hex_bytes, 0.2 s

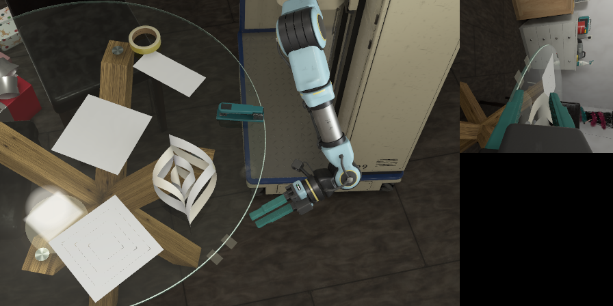R 63 1442 698, -87 32 -37, -35 -94 1, 36. Camera 2256, 0 85 53, 100 0 0

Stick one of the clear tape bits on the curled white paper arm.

8137F182D82680781E965
